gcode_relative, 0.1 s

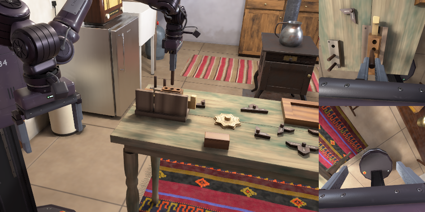R 443 27 284, 0 0 -100, 0 -100 0, 110. L 222 643 219, 0 0 -100, 50 -86 0, 12. Base. Camera 989 -182 660, -62 61 -49, 69 72 1

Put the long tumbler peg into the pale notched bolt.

T2 G91 G1 X0.7 Y-0.8 Z0.4 A0.1 B0.0 C0.2 S0.0
